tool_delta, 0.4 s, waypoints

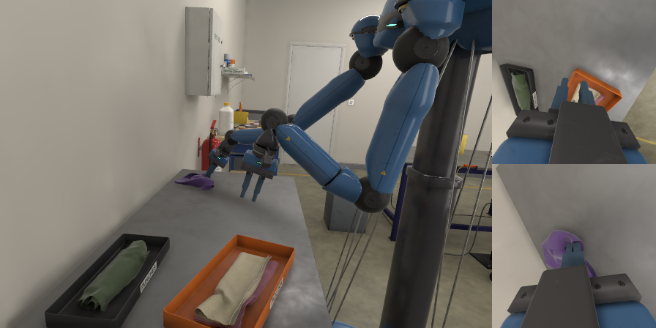R -165 438 1489, -50 86 4, 86 50 -7, 2. L 26 308 856, -25 97 4, 96 25 -14, 24. Base. Camera 469, 1 24 97, 100 -5 0

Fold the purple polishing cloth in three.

R499493476511500501499 L500500500500500500500 B500500500
